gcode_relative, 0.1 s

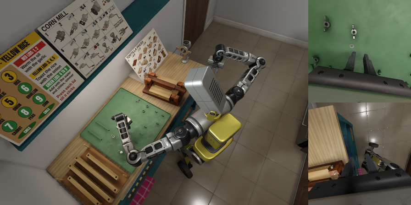R 310 -330 217, 0 1 -100, -91 -42 0, 34. L 401 447 58, 0 -1 -100, 22 -98 0, 24. Base. Camera -167 470 1279, 44 -23 -87, -59 -80 -9

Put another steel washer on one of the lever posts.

T2 G91 G1 X0.7 Y8.8 Z-7.7 A0.1 B0.0 C0.8 S23.6
